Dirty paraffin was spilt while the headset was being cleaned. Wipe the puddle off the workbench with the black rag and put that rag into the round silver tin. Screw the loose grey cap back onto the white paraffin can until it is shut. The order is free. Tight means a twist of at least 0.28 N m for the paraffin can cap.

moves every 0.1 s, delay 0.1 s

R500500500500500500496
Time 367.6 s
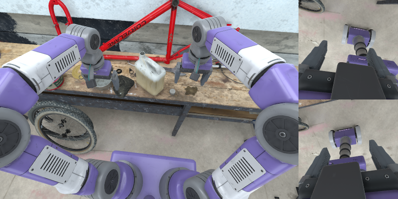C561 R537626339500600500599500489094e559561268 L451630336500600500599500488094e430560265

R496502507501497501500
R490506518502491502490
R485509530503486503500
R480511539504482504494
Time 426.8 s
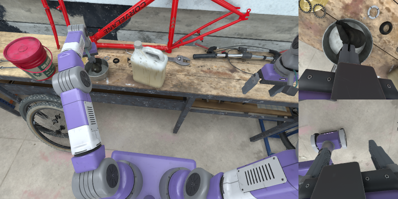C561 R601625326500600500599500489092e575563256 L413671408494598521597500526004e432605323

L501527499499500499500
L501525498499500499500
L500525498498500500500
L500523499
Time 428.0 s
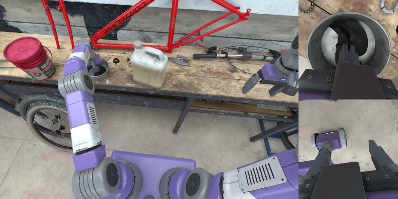C561 R601625326500600500599500489092e575563256 L413690408496598517597500525004e430614326

L500500500500499500540
L500500500500499500540
L500500500500500500540
L500500500500500500530
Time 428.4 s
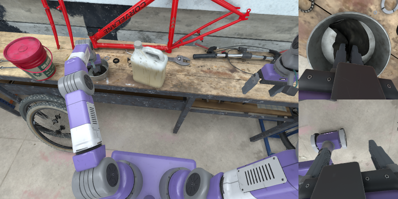C561 R601625326500600500599500489092e575563256 L413690408496598517597500526023e431614326

hold
hold
L500493499
L501481496
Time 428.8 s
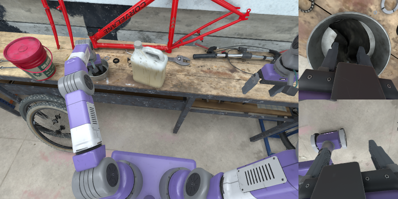C561 R601625326500600500599500489092e575563256 L413690407496598517597500526045e431614326

L503469492
L504462489
L504459484499500500509
L506459478498500500500
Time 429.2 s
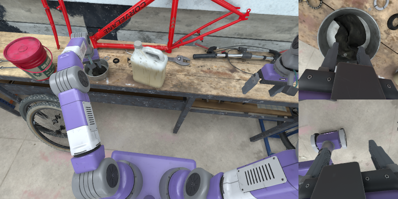C561 R601625326500600500599500489092e575563256 L415673402496598517597500526045e431600320

L507459473498500500519
L508459471497500499500
L507464473497500499511
L506473478
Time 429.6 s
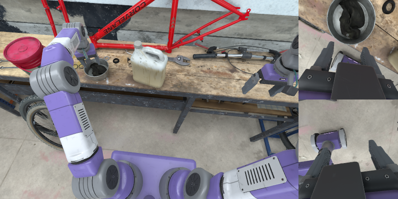C561 R601625326500600500599500489092e575563256 L418656391496599514597500526070e431584310

L503483486
L501492494
L500499499499500500500
hold
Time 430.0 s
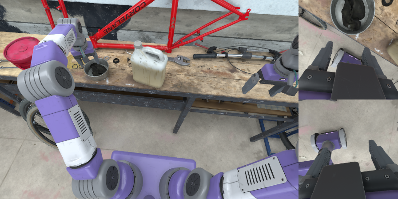C561 R601625326500600500599500489092e575563256 L419651387496599513597500526070e431580306

hold
hold
hold
hold
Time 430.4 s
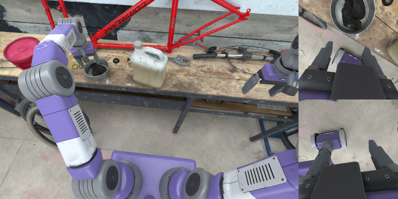C561 R601625326500600500599500489092e575563256 L419651387496599513597500526070e431580306

hold
hold
hold
hold
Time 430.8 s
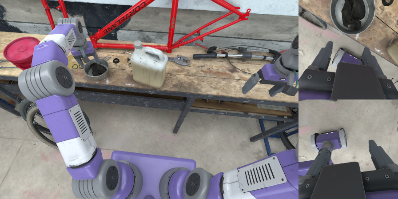C561 R601625326500600500599500489092e575563256 L419651387496599513597500526070e431580306

hold
hold
hold
hold
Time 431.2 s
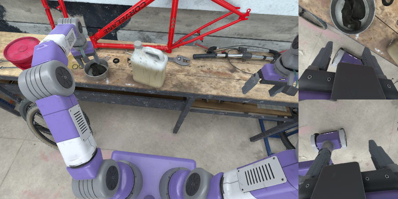C561 R601625326500600500599500489092e575563256 L419651387496599513597500526070e431580306

hold
hold
hold
hold
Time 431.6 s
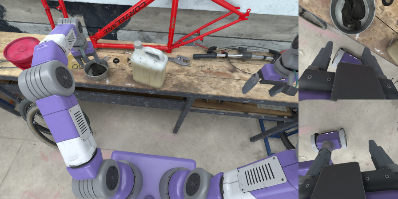C561 R601625326500600500599500489092e575563256 L419651387496599513597500526070e431580306

done
